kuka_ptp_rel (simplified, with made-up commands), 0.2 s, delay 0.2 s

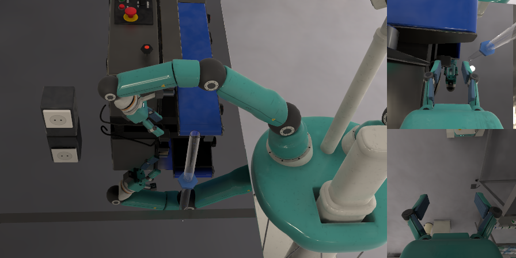R joints -16 33 45 -20 107 11, 524 -197 300, 0 0 -100, 0 100 0, 96. L joints 91 27 62 2 110 2, 63 604 116, 4 -61 -79, -100 -5 -1, 46. Torso joints 530. Camera -933 682 1380, 61 -12 -78, -7 -99 9

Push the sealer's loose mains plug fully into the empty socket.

R: PTP_REL {A1 -0.06, A2 0.03, A3 -0.04, A4 -0.02, A5 0.03, A6 0.05}
L: PTP_REL {A1 -0.11, A2 0.43, A3 -0.41, A4 0.04, A5 -0.01, A6 0.12}
